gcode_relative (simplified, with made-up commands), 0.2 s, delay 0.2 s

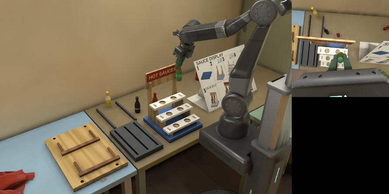R 417 60 1172, 34 5 -94, 17 -99 1, 17. Base. Camera -660 986 1844, 71 -47 -53, -56 -83 -3

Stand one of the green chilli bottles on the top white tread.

G91 G1 X3.0 Y33.7 Z-31.4 A0.0 B0.0 C0.0 S0.2
